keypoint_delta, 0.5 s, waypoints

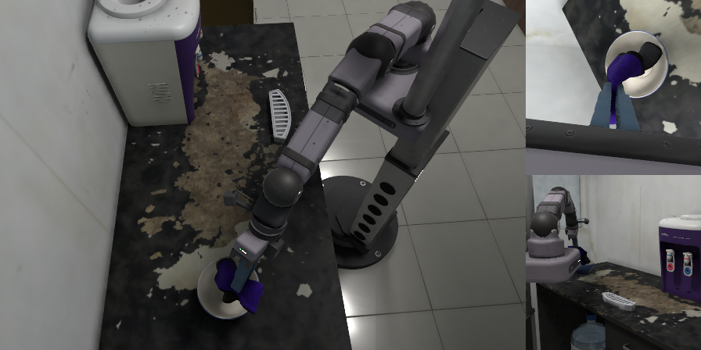R -49 831 219, -31 86 -39, 51 50 70, 9. Camera 989, 0 86 51, 100 0 0

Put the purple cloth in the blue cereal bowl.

R500500500502501502498497496
